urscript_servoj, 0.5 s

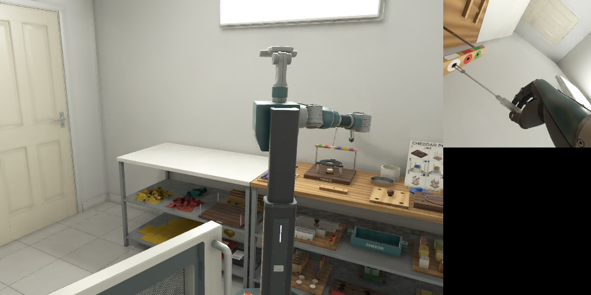R joints 69 67 -77 52 9 36 -11, 720 -536 1150, 95 -30 -7, 30 95 4, 11, tips 15 33 125, 21 59 126, 4 59 125, -13 57 122, -27 55 110. Torso joints 787. Base. Camera -1559 289 1523, 97 -1 -23, -1 -100 1
servoj([1.2012, 1.1656, -1.3454, 0.9076, 0.1515, 0.6249, -0.1935])
rq_move(225)
set_thumb([0.015, 0.033, 0.125])
set_index([0.021, 0.059, 0.126])
set_middle([0.004, 0.059, 0.125])
set_ring([-0.013, 0.057, 0.122])
set_little([-0.027, 0.055, 0.110])
set_torso([0.787])
set_base([0.000, 0.000, 0.0000])

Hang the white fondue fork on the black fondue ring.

servoj([1.1571, 1.1501, -1.3203, 0.8996, 0.1798, 0.6255, -0.2361])
rq_move(255)
set_thumb([0.014, 0.041, 0.123])
set_index([0.021, 0.054, 0.124])
set_middle([0.004, 0.058, 0.124])
set_ring([-0.013, 0.056, 0.122])
set_base([0.000, 0.000, -0.0001])
